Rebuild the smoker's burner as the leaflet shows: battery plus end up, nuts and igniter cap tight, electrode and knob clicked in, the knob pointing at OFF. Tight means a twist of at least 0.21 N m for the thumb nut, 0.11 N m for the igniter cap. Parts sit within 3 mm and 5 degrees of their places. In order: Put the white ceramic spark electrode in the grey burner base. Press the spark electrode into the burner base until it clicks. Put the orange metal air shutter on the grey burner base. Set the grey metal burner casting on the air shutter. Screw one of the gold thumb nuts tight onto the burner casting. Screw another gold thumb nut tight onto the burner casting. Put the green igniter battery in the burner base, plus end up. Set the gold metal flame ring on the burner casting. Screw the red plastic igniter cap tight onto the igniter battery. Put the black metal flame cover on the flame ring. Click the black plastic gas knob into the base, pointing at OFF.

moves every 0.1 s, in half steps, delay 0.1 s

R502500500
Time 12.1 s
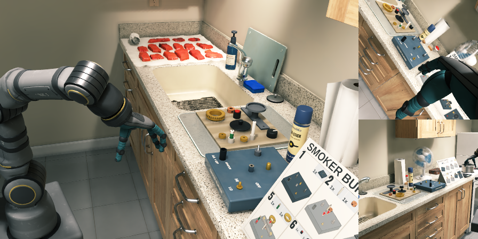C528 R479607413500600500586500552081t513490603i518589604m503590605e398590437

Rm500499500
Ri498500500m500484499
Ri496500500m500463488
Ri496500500m501453468
Ri497500500m502464463
Rm501484473
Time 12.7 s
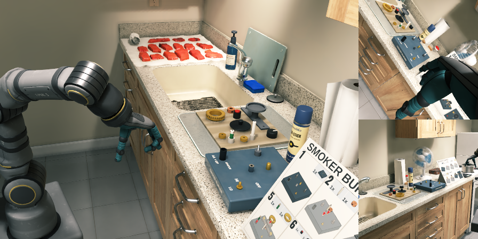C528 R479607413500600500586500552065t513490603i514589604m504545585e398590437

hold
Rm500498494
Rm500499496
R502498502t500506501i500495501
R502496502t500511501i500489501
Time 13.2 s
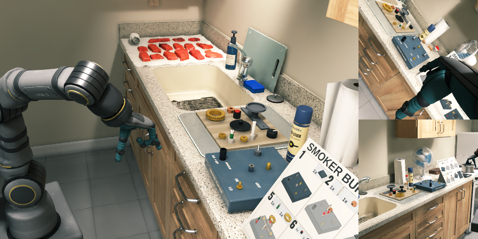C528 R479607413500600500586500552060t513490603i513589604m505536564e398590437

Rt500512501i500488501
Rt500513500i500487500
Rt500512500i500487500
Rt500512500i500488500
Rt500513500i500488500
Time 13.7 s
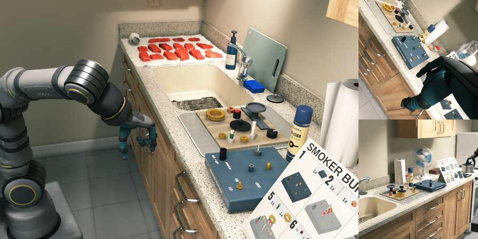C528 R479607413500600500586500552032t513508605i513569605m505536563e398590437

Rt500510500i500495500
Ri500495500
Rt500502500
Rt500503499i500495499m500501499
Rt501515496i501483496m501500498
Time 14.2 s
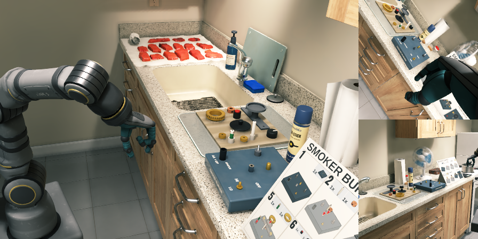C528 R479607413500600500586500552016t513519605i513560605m505536563e398590437

Rt500504499i500496499m500500499
Rt501511497i501490497m500500498
Rt499492502i499509502m500500501
hold
R502498500
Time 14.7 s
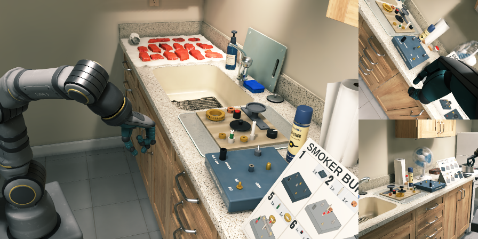C528 R479607413500600500586500552006t513526603i513552604m505536561e398590437

R502490500e502490500
R502476500t500499500e502476500
R502458500e502460500
R502442500e506452502
R502436502e508448502
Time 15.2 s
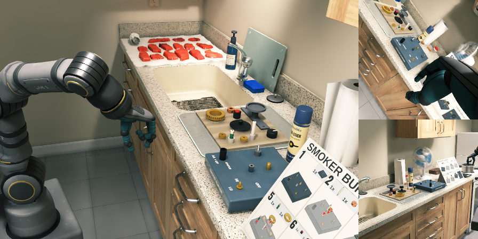C528 R479602413500600500586500552014t512520604i513558605m505536562e399586437

R502442502e504448500
R502450502e500448500
R502452500e500448500
R502448500e502448500
R502448500e500448500
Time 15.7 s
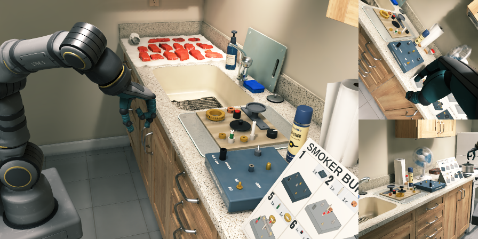C528 R480589413500600500586500552014t512520604i513558605m505536562e399575437

R502450500e498448498
R502460500e492448498
R502476502e492462498
hold
hold
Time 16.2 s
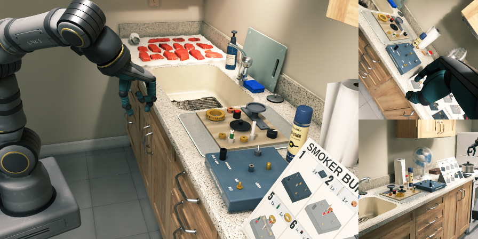C528 R480581413500600500586500552014t512520604i513558605m505536562e399564437

R502498500
hold
hold
hold
B503502498
B511506494
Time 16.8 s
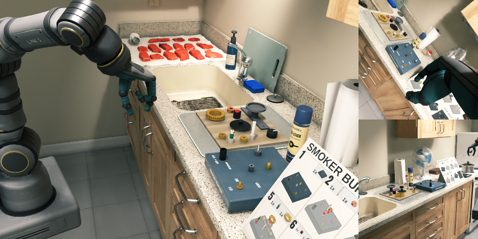C528 R480580413500600500586500552014t512520604i513558605m505536562e398563437

B521511488
B530515482
B539520476
B547524472
B553526468
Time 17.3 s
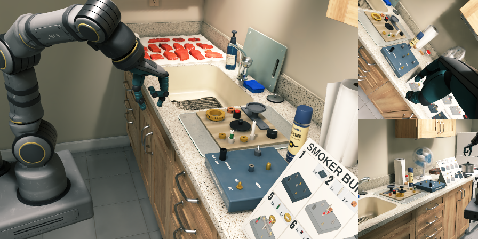C528 R487580421500600500589500546014t512520604i513558605m505536562e406563448

B557528466
B560530464
B562531463
B561530463
B558528465
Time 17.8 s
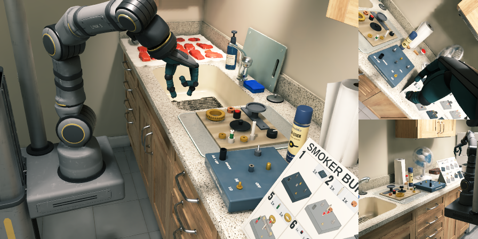C528 R504580437500600500594500534014t512520604i513558605m505536562e426563473

B554527468
B548524471
B541521475
B533517481
B523512486
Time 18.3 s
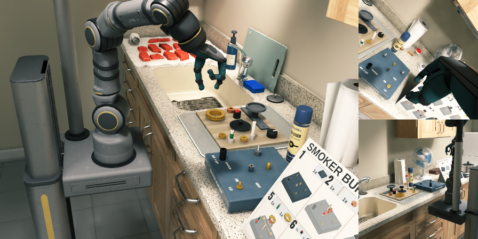C528 R520580448500600500597500524014t512520604i513558605m505536562e447563493

B513506492
hold
hold
hold
hold
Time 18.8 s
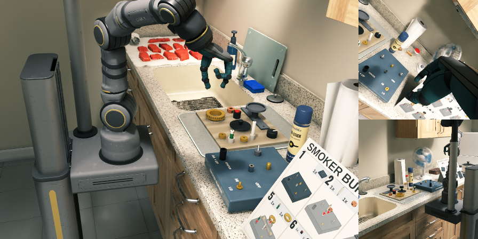C528 R523580449500600500598500522014t512520604i513558605m505536562e453563497

hold
hold
hold
R499510522
R496522546
R491538579
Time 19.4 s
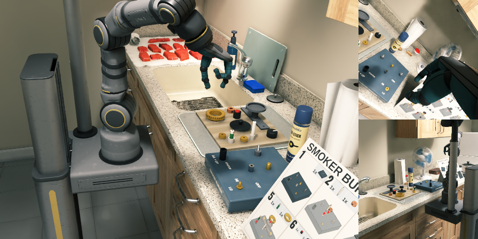C528 R523581450500600500598500522014t512520604i513558605m505536562e452563497

R487546599
R485554613
R486556616
R487556618
R489556618
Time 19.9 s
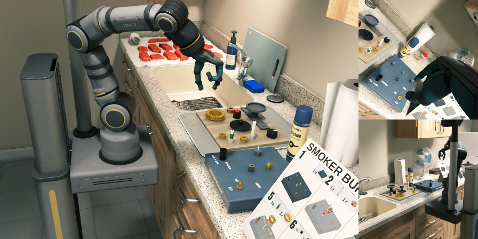C528 R520591471500600500598500522014t512520604i513558605m505536562e431567501

R493558618
R503562615
R518564610
R533566605
R550568597
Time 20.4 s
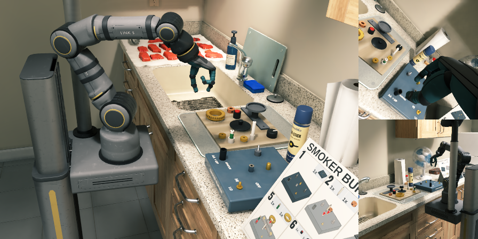C528 R519604497500600499598500522014t512520604i513558605m505536562e420573506

R566568590
R583566578
R594564567502498499500
R605562555
R611560549
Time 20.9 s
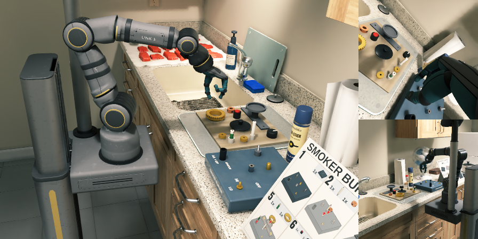C528 R533619516499600499598501522014t512520604i513558605m505536562e431567506

R614558544
R614558544
R613556542
R611556541
R594546534
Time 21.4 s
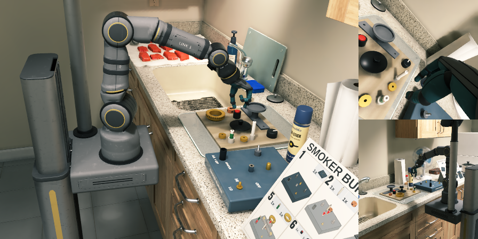C528 R557632526499600500597501523014t512520604i513558605m505536562e459563505

R572536524
R544520513
hold
hold
hold
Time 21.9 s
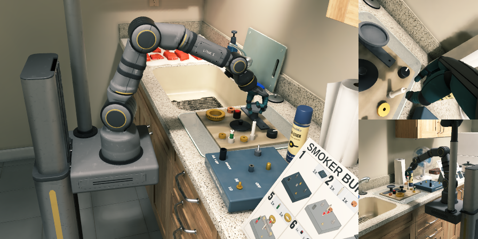C528 R571639532500600500597500523014t512520604i513558605m505536562e475566505

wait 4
R501498497
hold
hold
hold
R502516499
R502530499
R502544499
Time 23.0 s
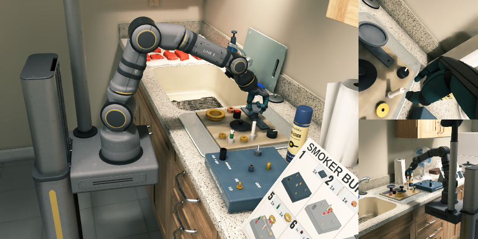C528 R572639531500600500597500523014t512520604i513558605m505536562e475567505

R502546499
R502542499
R500538500
R500528500
R500520500
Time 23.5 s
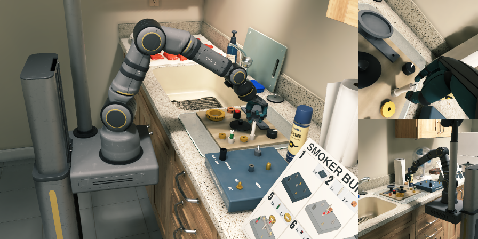C528 R572649531500600500597500523014t512520604i513558605m505536562e479568505

hold
hold
hold
Rt500503500i500498500
Rt500505500i500496500
Ri500495500
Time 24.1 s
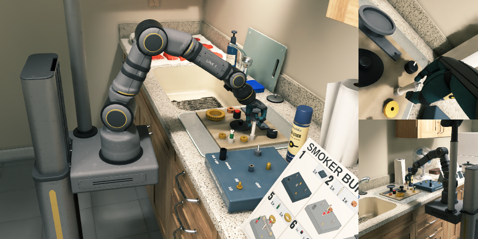C528 R572651531500600500597500523014t512521604i513558605m505536562e480568505

Rt500504500i500495500
Rt500504500i500495500
Ri500495500
Rt500504500i500495500
Rt500504500i501495500
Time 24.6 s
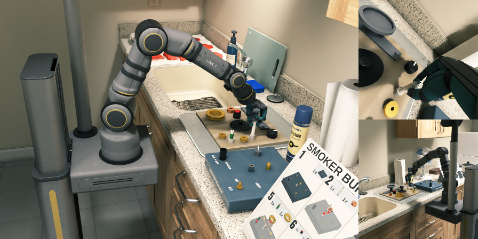C528 R572651531500600500597500523004t513527604i513551605m505536562e480568505

Rt500502499i500497499
Rt501506498i501494497m500500498
Rt501508497i501492497m500500497
R502494499
R502488499t501509498m500500497
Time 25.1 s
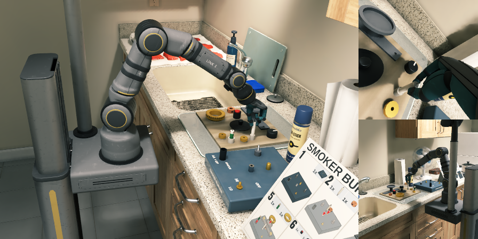C528 R572651531500600500597500523002t513528604i513549605m505536561e480568505

R502474499i502491497m500500497
R499466498
R499462498t501508497m500500497
R500464500
R500476500m500500497
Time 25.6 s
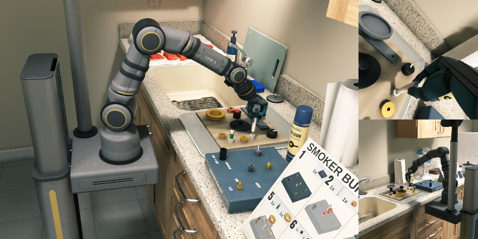C528 R572646531500600500597500523001t513529604i514549605m505537557e477567505

R500488500
hold
R502498499m500501499
hold
R501498497
R497488486
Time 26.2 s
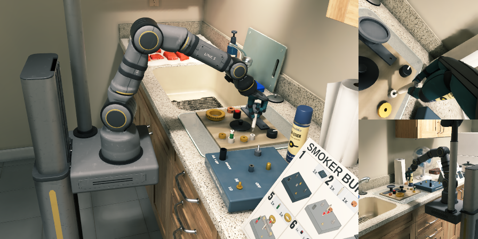C528 R572643531500600500597500523002t513529604i514549605m505537553e476567505

R495476466
R488470434
R481470407499500498500
R477474387
R475476382501500497500
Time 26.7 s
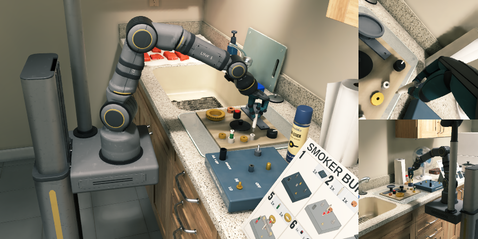C528 R570639522500600500597500523002t513529604i514549605m505538553e472566503

R476482379
R476490379
R476496379499500498500
R476498379
R474500380499500498500
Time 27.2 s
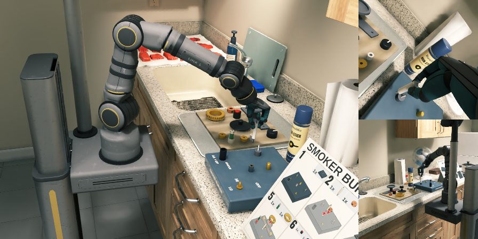C528 R564635496502600501597498523002t513529604i514549605m505538553e465564500

R476500384499500498500
R480500403
R486500427499500498500
R492500458
hold
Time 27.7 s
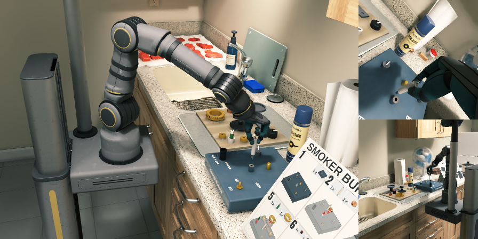C528 R559635473504600501597496523002t513529604i514549605m505538553e466565496

Rt502509498m500500499
hold
hold
hold
hold
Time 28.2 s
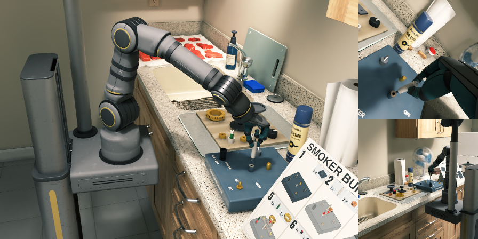C528 R559635470504600500597496523002t514529604i514549605m505538553e466565496

R503500501
hold
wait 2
R500504500
R500510500
R499514498
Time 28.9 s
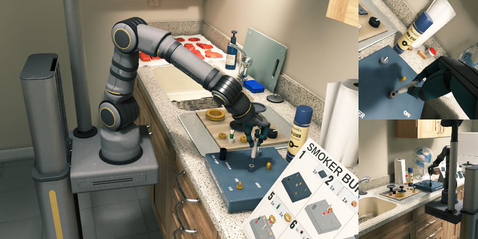C528 R559635471504600500597496523002t514529604i514549605m505538552e466565496

R499514498
R499514498
R500512500
R500516500
R500520500
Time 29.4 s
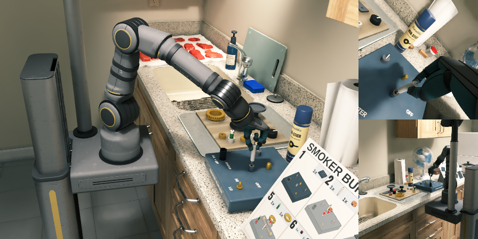C528 R558638470504600500597496523002t514529604i514549605m505538552e467565495

R500522500
R500520500
R502514499
R502506499
hold
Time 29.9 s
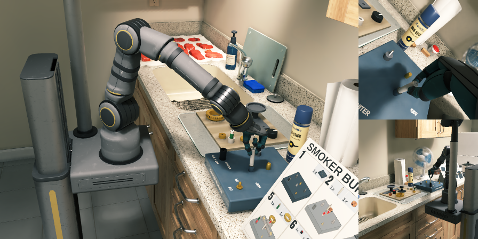C528 R558643470504600500597496523002t514529604i514549605m505538552e468565495

hold
Rt501504499i500495499
Rt500501500i500499500
Rt500499500i500501500
Rt500498500i500501500
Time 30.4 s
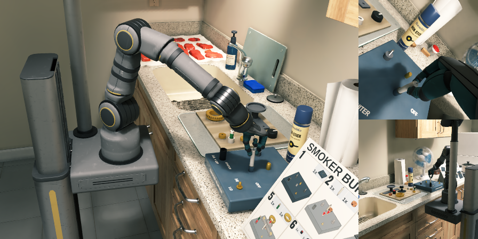C528 R558643470504600500597496523003t514528605i514550606m505538552e468565494

Rt500498500i500502500
Rt500497500i500503500
Rt500493500i500508500m500499504
Rt499494500i499507500m500499503
Rm500498506
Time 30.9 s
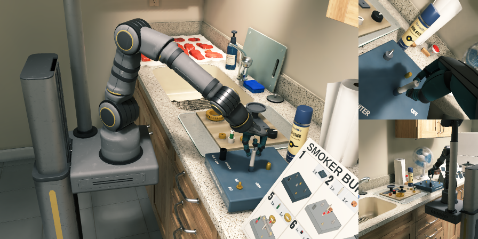C528 R558643470504600500597496523011t514523605i514555606m505537554e468565494

Rm500500505
Rm500500505
Rm500501503
hold
Rm500500502
R503500501501500502500
R504500505500500506500
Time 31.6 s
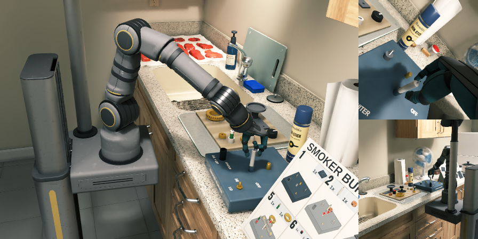C528 R558643470504600500597496523015t513520605i513559606m506536561e468565494

R504500505499500509500
hold
hold
hold
hold
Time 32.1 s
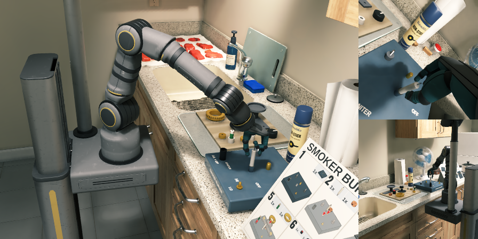C528 R559643471500600500597500523015t513520605i513559606m506536562e469565494

R502498499
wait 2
R502500499
Rt500506500i500493500
hold
Rt500506500i500493500
Rt500505500i501492500
